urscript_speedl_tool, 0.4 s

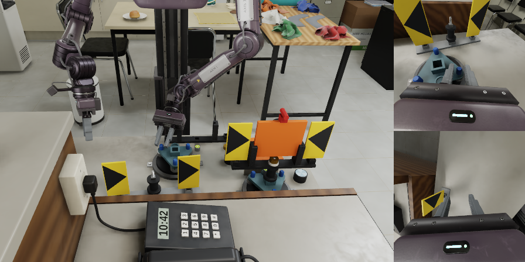R -326 592 795, 3 94 -34, -40 32 86, 44. L -106 691 885, -23 50 -83, -96 0 27, 26. Base. Camera 764, 2 58 81, 100 -3 0

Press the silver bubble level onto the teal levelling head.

speedl(in_tool([0.000, 0.000, 0.000, 0.00, 0.00, 0.00]), a=5) # right
rq_move(152) # right
speedl(in_tool([0.009, -0.002, -0.007, 0.00, -0.04, -0.02]), a=5) # left
rq_move(195) # left
set_base([0.000, 0.000, 0.000])
